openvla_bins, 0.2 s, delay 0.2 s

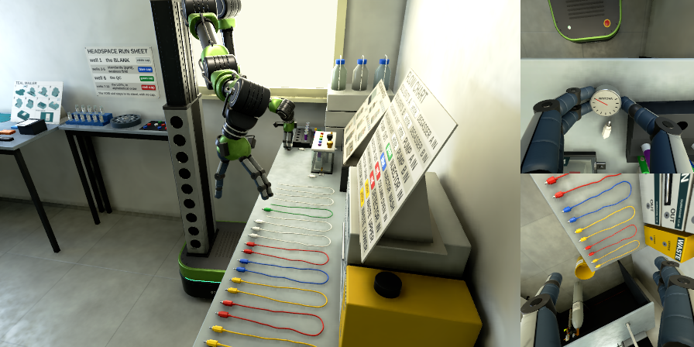R -47 48 840, 16 97 19, 85 -4 -53, 126, tips 0 -75 146, 12 74 147, -12 74 147. L 157 -156 1834, 3 88 47, 31 -45 84, 33, tips 0 25 145, 12 -25 146, -12 -25 146. Base. Camera 757, -3 -88 -47

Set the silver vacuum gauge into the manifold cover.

128 128 128 128 128 128 255 128 128 128 128 128 128 128 128 128 128 123 125 128 128 128 36 128 128 128 128 128 128 128 128 128 128 128 128
